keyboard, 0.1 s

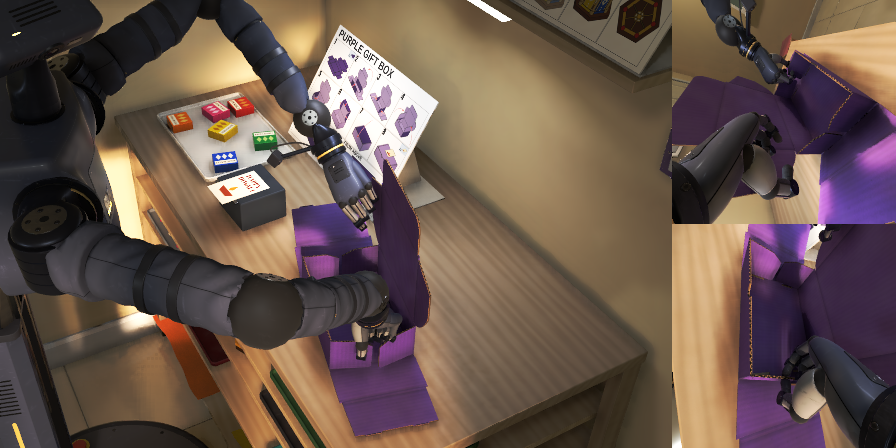R 52 1142 1072, -9 98 -17, 32 19 93, 0, tips 14 37 105, 20 52 103, 7 45 62, -10 43 56, -22 41 50. L 52 1050 1343, 44 89 6, -22 4 97, 23, tips 16 -20 107, 17 -72 108, 6 -44 74, -10 -40 66, -21 -39 60. Base. Camera 1178, 0 62 79, 100 0 0

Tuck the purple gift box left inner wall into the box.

L> a4 r3 w20 k2 e1 l1 z2
